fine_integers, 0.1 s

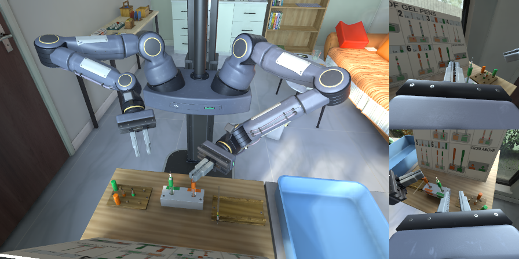R 498 -121 928, 76 35 -55, 42 -91 0, 22. L 551 40 903, 82 -58 0, -58 -82 0, 3. Base. Camera 968 84 1401, -78 -8 -62, -11 99 0
49764,-12072,92785,-25336,-5520,-13720,2221,55130,4037,90259,18691,-5970,18673,348,0,0,0

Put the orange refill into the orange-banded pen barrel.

49773,-12068,92782,-25334,-5518,-13721,2221,55119,4114,90274,18689,-5972,18672,1548,0,0,-1
